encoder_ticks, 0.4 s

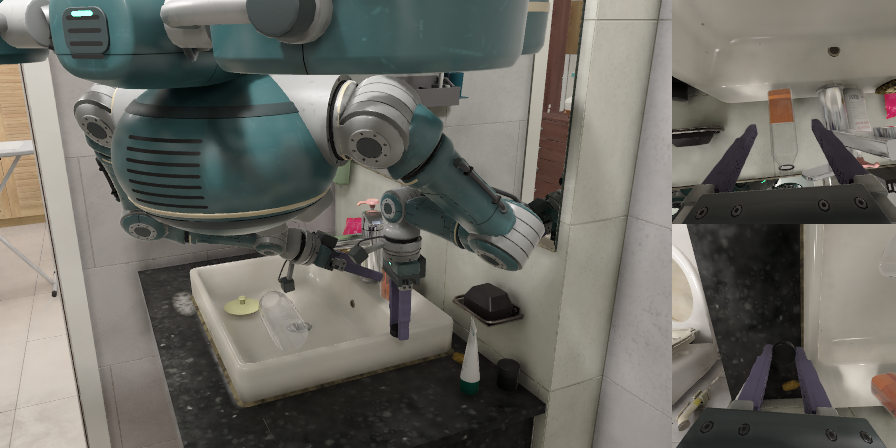R joints 30 43 -60 114 47 -92 112, 257 -165 114, 0 0 -100, 80 60 0, 32. L joints 30 22 -73 90 -13 -28 56, 404 -50 154, 68 -58 -45, 65 76 0, 80. Torso joints 735. Camera -636 -404 612, 88 35 -31, 37 -93 -1
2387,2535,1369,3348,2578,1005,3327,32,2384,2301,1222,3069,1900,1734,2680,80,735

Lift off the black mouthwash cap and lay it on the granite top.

2261,2527,1313,3257,2448,1168,3322,0,2466,2452,1134,3173,2034,1804,2634,80,735
